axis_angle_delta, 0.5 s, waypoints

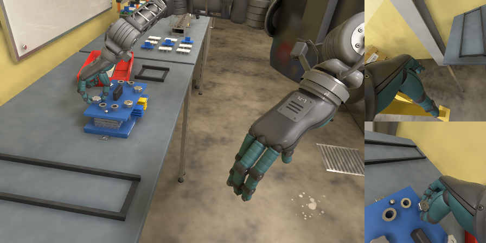R 594 -361 83, -1 1 -100, 96 -29 -1, 26, tips 11 26 123, 23 71 125, 5 63 123, -10 43 56. L 496 234 229, 0 0 -100, -100 0 0, 96, tips 15 12 123, 21 -106 124, 4 -106 125, -12 -107 122. Base. Camera 792 432 533, -46 -69 -56, -85 53 5

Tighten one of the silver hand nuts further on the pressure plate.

right position: 0.1 0.2 0.0; rotation: 0.09 -0.04 1.00 1.1; gripper: 3.8; thumb: 0.4 -0.6 0.1; index: 0.1 0.2 0.0; middle: 0.1 1.0 0.3; ring: 0.0 -0.2 0.9
left position: 0.0 0.1 0.0
base: 0.0 0.0 0.0
